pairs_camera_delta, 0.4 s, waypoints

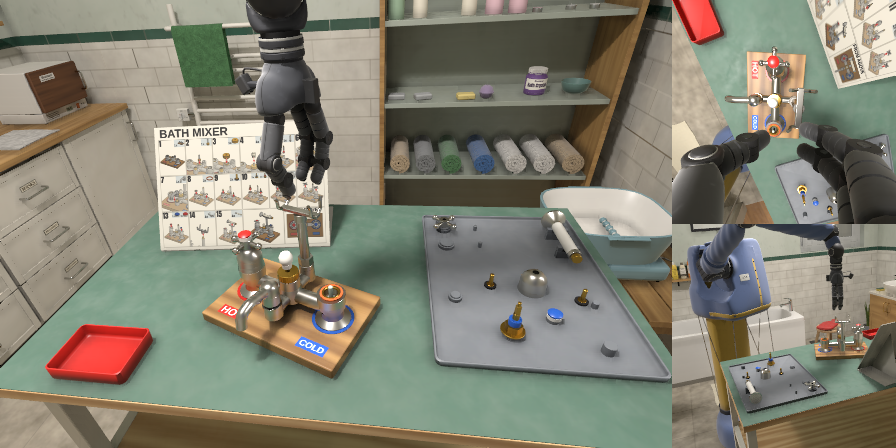R -60 -75 621, 6 85 53, 50 -49 72, 35, tips 0 -29 176, 15 29 178, -15 28 178. Base. Camera 552, -6 -84 -54

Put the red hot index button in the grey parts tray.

position x=-90 y=+12 z=+37 rotation rx=+0.5 ry=-0.2 rz=+0.2 grip=+1 thumb thumb_x=+0 thumb_y=+0 thumb_z=+0 index index_x=+0 index_y=-1 index_z=+0 middle middle_x=+0 middle_y=+0 middle_z=+0 | base forward=+0 left=+0 turn_left=+0.0
